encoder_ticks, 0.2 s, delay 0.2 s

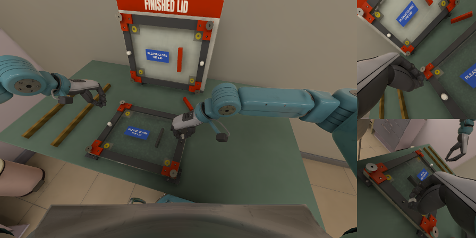R joints 83 37 -89 122 72 -53 4, 377 -17 78, -1 0 -100, 14 99 0, 8, tips 15 34 124, 24 56 125, 6 58 125. L joints 96 78 -91 119 70 -54 30, 493 319 134, -1 0 -100, -95 31 1, 0, tips 16 -42 124, 23 -52 125, 7 -50 125. Torso joints 257. Base. Head 0 55. Camera 161 0 500, 57 0 -82, 0 -100 0
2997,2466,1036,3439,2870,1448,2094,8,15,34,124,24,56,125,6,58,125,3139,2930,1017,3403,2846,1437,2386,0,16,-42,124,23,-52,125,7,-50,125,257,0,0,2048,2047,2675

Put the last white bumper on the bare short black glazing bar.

2968,2448,1020,3430,2825,1460,2107,0,16,47,120,23,50,123,6,53,122,3139,2931,1017,3403,2846,1438,2386,0,16,-45,123,24,-50,125,6,-49,125,257,0,0,2048,2049,2674
